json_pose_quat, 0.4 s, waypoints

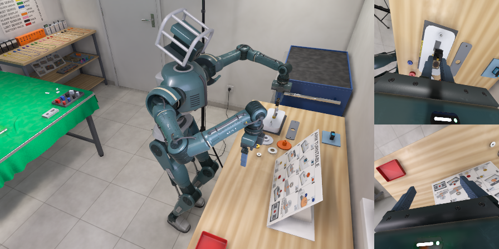R 487 -252 312, 0 0 -100, 0 100 0, 110. L 442 454 163, 0 1 -100, 100 9 0, 19. Base. Camera 669 -993 1037, -42 67 -61, 86 51 -3
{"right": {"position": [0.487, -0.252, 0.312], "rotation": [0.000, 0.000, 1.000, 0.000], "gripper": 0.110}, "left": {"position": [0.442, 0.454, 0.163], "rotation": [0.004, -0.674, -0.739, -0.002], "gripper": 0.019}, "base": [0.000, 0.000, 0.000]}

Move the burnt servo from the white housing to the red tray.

{"left": {"position": [0.432, 0.398, 0.202], "rotation": [0.004, -0.406, -0.914, -0.001], "gripper": 0.000}}
